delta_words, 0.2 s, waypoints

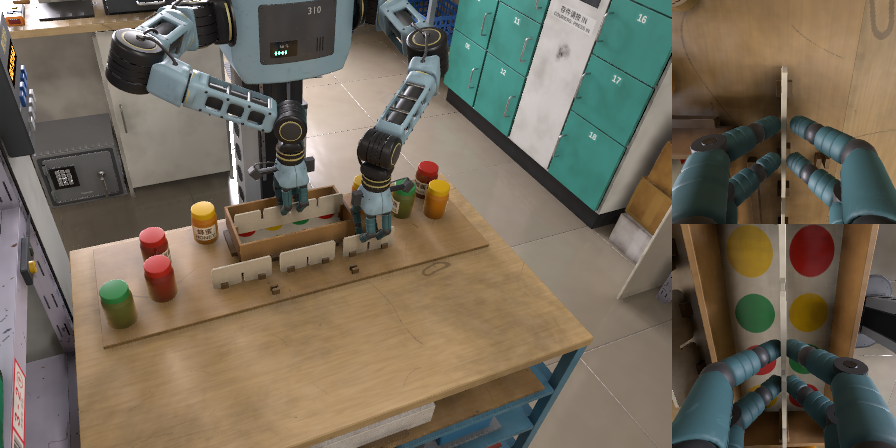R -62 771 950, 0 100 3, -38 -3 93, 0, tips 19 -7 130, 19 7 131, -19 7 131, -19 -7 131. L 116 791 894, 0 100 0, 38 1 -93, 6, tips 19 12 130, 19 -10 129, -19 -10 129, -19 10 129. Base. Camera 855, 3 65 76, 100 -5 0

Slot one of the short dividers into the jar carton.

R down 21 tipaway 0t500514493i500478487m500477486r500524486 L down 4 tipaway 0 open 1t500502501i500496502m500496502r500504502 B500500500
